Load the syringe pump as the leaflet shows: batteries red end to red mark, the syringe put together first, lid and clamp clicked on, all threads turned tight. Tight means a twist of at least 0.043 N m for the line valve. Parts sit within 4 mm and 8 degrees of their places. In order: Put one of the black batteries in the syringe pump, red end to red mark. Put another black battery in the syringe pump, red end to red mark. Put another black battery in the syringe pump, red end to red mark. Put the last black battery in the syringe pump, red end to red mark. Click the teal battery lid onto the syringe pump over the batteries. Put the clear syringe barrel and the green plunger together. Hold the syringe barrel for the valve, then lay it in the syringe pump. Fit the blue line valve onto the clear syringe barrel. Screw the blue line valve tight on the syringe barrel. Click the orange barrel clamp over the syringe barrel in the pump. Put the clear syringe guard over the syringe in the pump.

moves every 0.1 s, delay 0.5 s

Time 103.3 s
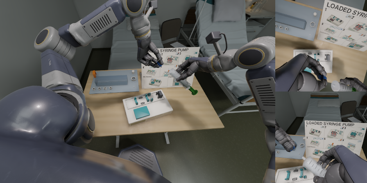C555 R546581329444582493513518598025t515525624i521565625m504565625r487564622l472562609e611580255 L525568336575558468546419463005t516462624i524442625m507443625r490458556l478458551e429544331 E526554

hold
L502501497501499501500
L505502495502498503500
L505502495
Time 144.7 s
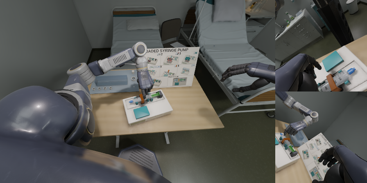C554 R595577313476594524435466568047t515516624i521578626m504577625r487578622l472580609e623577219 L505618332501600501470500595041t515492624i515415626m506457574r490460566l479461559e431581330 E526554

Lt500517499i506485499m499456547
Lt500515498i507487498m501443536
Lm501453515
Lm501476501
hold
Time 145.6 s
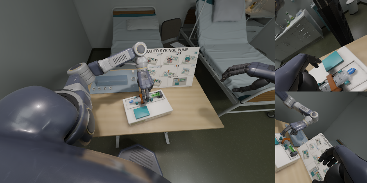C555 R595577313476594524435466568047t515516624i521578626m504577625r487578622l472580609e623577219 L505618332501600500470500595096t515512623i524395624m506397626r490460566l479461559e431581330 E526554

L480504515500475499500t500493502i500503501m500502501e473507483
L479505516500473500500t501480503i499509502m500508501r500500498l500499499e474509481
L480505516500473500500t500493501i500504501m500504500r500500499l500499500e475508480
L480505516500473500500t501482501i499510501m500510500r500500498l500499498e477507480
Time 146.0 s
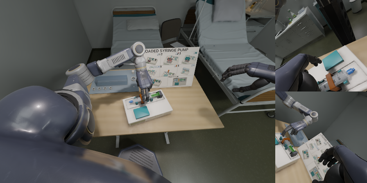C555 R595577313476594524435466568047t515516624i521578626m504577625r487578622l472580609e623577219 L501620334501600501455500589095t515508624i524399625m506399625r490460566l479461559e427582328 E526554

L480504516500473500500t501472497i499514500m500515498r500500497l500500497e479507479
L480504516500473500500t500512498i500495499m500495500r500500502l500500501e481508479
L480504516500474500500i501489498r500500502l500500502e483507479
L480505516500474500500e484507479
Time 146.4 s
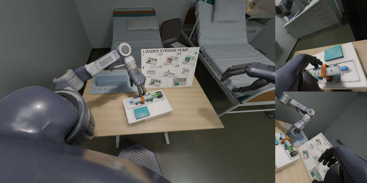C555 R595577313476594524435466568047t515516624i521578626m504577625r487578622l472580609e623577219 L494622341501600500427500568073t515494627i523406627m506405626r490460565l479461559e415585319 E526554

L480505516500473500500r500500501l500500501e486506479
L480505515500473500500e487505480
L480504516501474500500
L480505516501474500500
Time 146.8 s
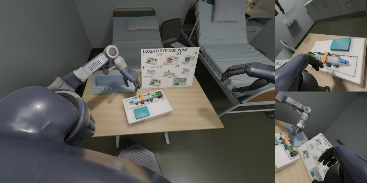C554 R595577313476594524435466568047t515516624i521578626m504577625r487578622l472580609e623577219 L485624348501600500406501533075t515496626i523406626m506406626r490460565l478461559e406589310 E526554

L480505516500473500500
L480505515500473500500
L481504515500474500500e494502487
L480504516500474500500
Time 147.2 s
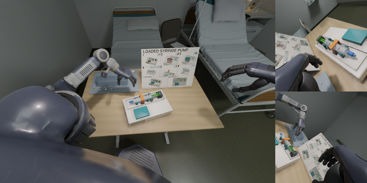C554 R595577313476594524435466568047t515516624i521578626m504577625r487578622l472580609e623577219 L475626357501600501401501488088t515504625i524402625m506402626r490460566l478461559e400591300 E526554

L480504516500473500500
L481505515500473500500
L480505515500473501500
L480505516500473501500e500502498
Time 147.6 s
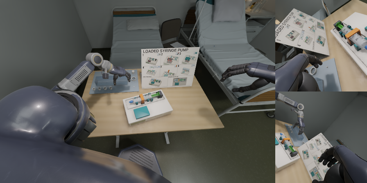C554 R595577313476594524435466568047t515516624i521578626m504577625r487578622l472580609e623577219 L468628363501600500411501454088t515504625i524402625m506402626r490460566l478461560e398594293 E526554

L480505516500473500500e501502500
L480504516500473500500
L481504516500473500500
L481504516500473500500
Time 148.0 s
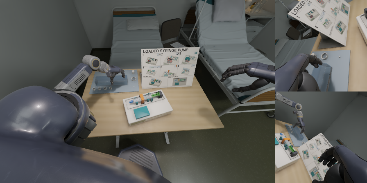C554 R595577313476594524435466568047t515516624i521578626m504577625r487578622l472580609e623577219 L459631370500600500437500423088t515504625i524402625m506402626r490460566l478461560e397596289 E526554

L481505515501474500500
L484504512501479501500
L489502508500485500500
L494500504500492500500e502498506
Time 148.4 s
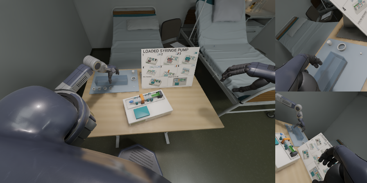C554 R595577313476594524435466568047t515516624i521578626m504577625r487578622l472580609e623577219 L450633379500600500478500402088t515504625i524402625m506402626r490460566l478461560e398597290 E526554

Le500497503
hold
L500500498
L500501498t500497500i500504500m500504500
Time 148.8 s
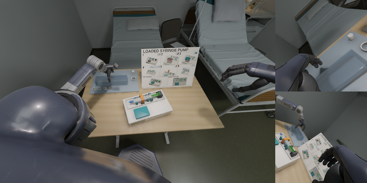C554 R595577313476594524435466568047t515516624i521578626m504577625r487578622l472580609e623577219 L444635383500600500504500400088t515504625i524402625m506402626r490460566l478461560e401600293 E526554

L501508498t500496500i500505500
L501515498t500496500i500505500m500504500
L500519498t500496500i500505500m500505500
L500520498t500496500i500505500
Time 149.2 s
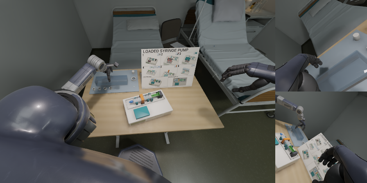C554 R595577313476594524435466568047t515516624i521578626m504577625r487578622l472580609e623577219 L443635384500600500507500400088t515504625i524402625m506402626r490460566l478461560e401599293 E526554

L500518499i500505500m500505500
L500513499t500497500i500505500m500505500e502502500
L500506499t500497500i500505500m500505500
Lt500497500i500501500m500505500
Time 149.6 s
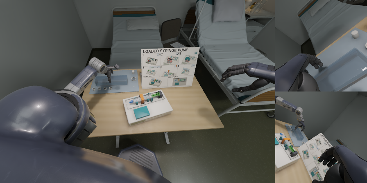C554 R595577313476594524435466568047t515516624i521578626m504577625r487578622l472580609e623577219 L444642383500600500506500400075t515499625i524409625m506408626r490460566l478461560e403602291 E526554

Lt500497500i500499500m500505500
Lt500496500m500505500
Lt499500500i500501500m500501500
Lt500489500i499507500m500505499r500500498l501500499
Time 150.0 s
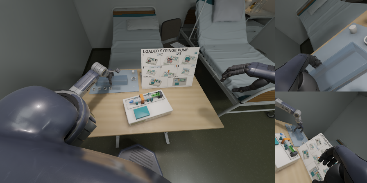C554 R595577313476594524435466568047t515516624i521578626m504577625r487578622l472580609e623577219 L444647383500600500506500400065t515495625i524415625m506414626r490460566l478461560e403604290 E526554

Lt501478498i499512499m500511497r500500497l501500497
Lt502470496i499514499m500514497
Lm500514497r500500497l501500497
L499497499t501470495i499515498m500516496r500500497
L500488499i499516498l500500498
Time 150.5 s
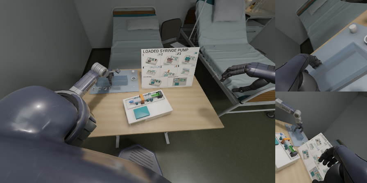C554 R595577313476594524435466568047t515516624i521578626m504577625r487578622l472580609e623577219 L444647383500600500506500400061t515493625i523417625m506417626r490460565l479461559e403604290 E526554

L501477498500502500500r500500497l500500498
L507466493500509500500
L514459488500517500500t502470495i499515498r499500497l500499498
L518457485500523500500e486476506
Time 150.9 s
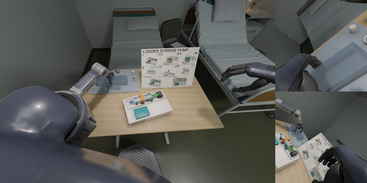C554 R595577313476594524435466568047t515516624i521578626m504577625r487578622l472580609e623577219 L444646383500600500507500400059t515492625i524417625m506417625r491460561l479460555e403604290 E526554

L520459484500526500500
L522463483500527500500r500499499l500499498
L522467483499527500500
L522475483499527500500
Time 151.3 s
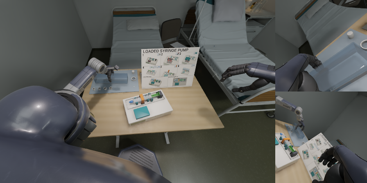C555 R595577313476594524435466568047t515516624i521578626m504577625r487578622l472580609e623577219 L447633381500600500493500400059t515492625i524418625m506417625r490460559l479460553e400599291 E526554

L522482483500527499500r500498499
L521489483500527499500e501494507
L521494483500527500500e503495509
L521496483500526500500e505497511
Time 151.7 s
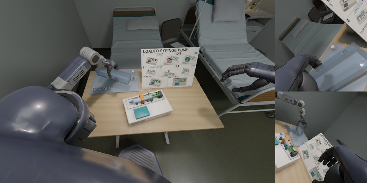C554 R595577313476594524435466568047t515516624i521578626m504577625r487578622l472580609e623577219 L456617374499600500455500411059t515492625i524418625m506418625r490460557l478459551e396590294 E526554

L521496483500526500500e507498513
L521496483500527500500e508498515
L521497483500527500500e510498516
L520497483499526500500e511497517
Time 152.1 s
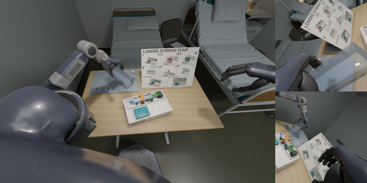C554 R595577313476594524435466568047t515516624i521578626m504577625r487578622l472580609e623577219 L466612367500600500423500436059t515492625i524418625m506418625r490458556l478459551e396587297 E526554

L520496483499526500500e513496519
L521496483500527500500e514496520
L521496483500527500500e516495521
L521497483500526500500e517495520
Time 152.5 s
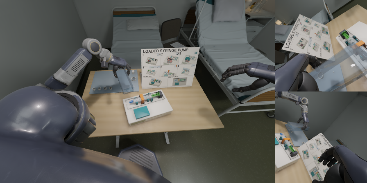C555 R595577313476594524435466568047t515516624i521578626m504577625r487578622l472580609e623577219 L475611360500600500404500472059t515492625i524418625m506418625r490458556l478459551e399586303 E526554

L521497482500526499500e520495521
L521497482500526500500e521494521
L521498483500526500500e523494521
L521502483499526500500e526496520
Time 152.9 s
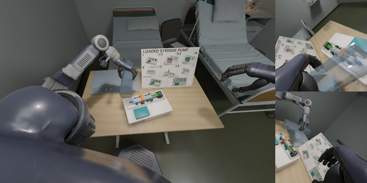C555 R595577313476594524435466568047t515516624i521578626m504577625r487578622l472580609e623577219 L484610353499600500401499512059t515492625i524418625m506418625r490458556l478459551e405584311 E526554

L521506483499527500500e528498519
L521511483500527500500e528499517
L520515483500526500500e529501515
L520517483500526500500e531502513
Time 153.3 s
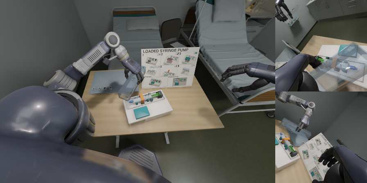C555 R595577313476594524435466568047t515516624i521578626m504577625r487578622l472580609e623577219 L494609346500600500413500550059t515492625i524418625m506418625r490458556l478459551e414582320 E526554

L520518483500525500500e531503511
L516516486500521500500e527501509
L511512490500515499500t503470495m499516497r500499499
L505505494500508499500
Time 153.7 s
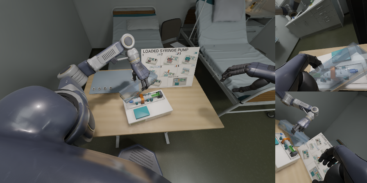C555 R595577313476594524435466568047t515516624i521578626m504577625r487578622l472580609e623577219 L503613339500600500440500580059t515492625i524418625m506418625r490458556l478459551e426581327 E526554

L501501497
hold
hold
L499505500500500500500
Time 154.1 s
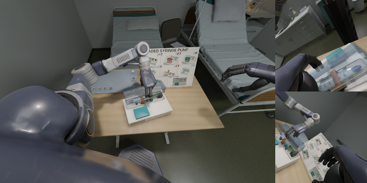C555 R595577313476594524435466568047t515516624i521578626m504577625r487578622l472580609e623577219 L510621333500600499468500595059t515492625i524418625m506418625r490458556l478459551e436582331 E526554

L498511500500501500500
L498515500
L499518500
L499518499
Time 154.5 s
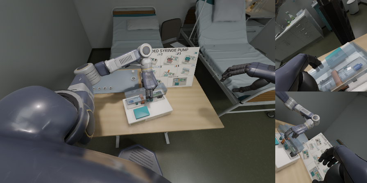C555 R595577313476594524435466568047t515516624i521578626m504577625r487578622l472580609e623577219 L511621333500600499470501595059t517492625i524418625m506418625r490457556l478459551e438582331 E526554

L499516499
L499512499t500470495m500515497
L499508499
hold
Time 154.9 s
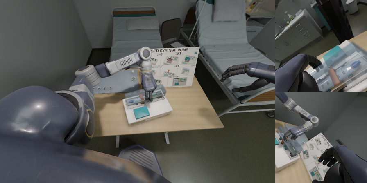C555 R595577313476594524435466568047t515516624i521578626m504577625r487578622l472580609e623577219 L510628333500600499471501596059t517492625i524418625m506418625r490457555l478459551e438586330 E526554

hold
L499500500
hold
Lt500477497i499511499m500512498
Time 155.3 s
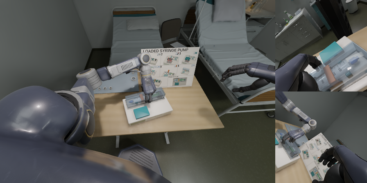C555 R595577313476594524435466568047t515516624i521578626m504577625r487578622l472580609e623577219 L510634333500600499471501596059t516492624i524418625m506418625r490457555l478459551e438589329 E526554

Lt500492500i500504500m500504500
Lt500501500i500499500m500499500
Lt500502500i500498500m500498500
Lt500503500i500497500m500497500
L499499499t500504500i500496500m500496500
Lt500510500i500489500m500489500r500502504l500500503
Lt499508500i500490500m500489500r500501503l500501503
Li500493500r500502506l501502506
Ll500501503
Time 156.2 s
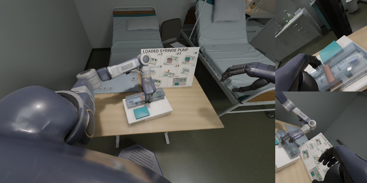C554 R595577313476594524435466568047t515516624i521578626m504577625r487578622l472580609e623577219 L510634333500600499471501596065t516495624i524415625m506415626r490457555l478459551e438589329 E526554

hold
L499500499t500499500r500500502l500500502
Lr500500502
Lr500500502
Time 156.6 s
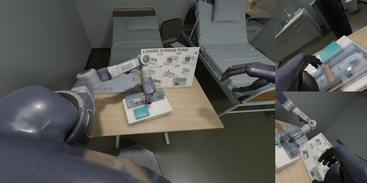C554 R595577313476594524435466568047t515516624i521578626m504577625r487578622l472580609e623577219 L510634333500600499471501596086t515504624i524403625m506403626r490459561l479460555e438589329 E526554

Lr500500502l500500502
Lr500500502
L499498499l501500501
L499490499e501493503
L499480499e500488505
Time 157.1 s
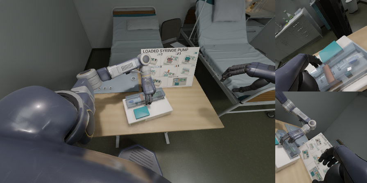C555 R595577313476594524435466568047t515516624i521578626m504577625r487578622l472580609e623577219 L510634333500600499471501596085t515503624i524403625m506403626r490460565l478460559e438589329 E526554

L499471494e499488505
L498465487e497489504
L496460479e493481505
L495457472e490473506
L495459470499500500500e493475505
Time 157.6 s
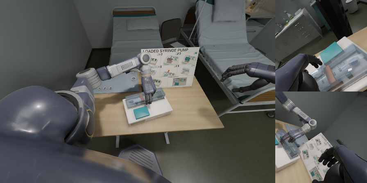C555 R595577313476594524435466568047t515516624i521578626m504577625r487578622l472580609e623577219 L510630333500600499471501596085t515503624i524403625m506403626r490460566l479460559e437586330 E526554

L496463473
L497473480
L498483488
L498492494
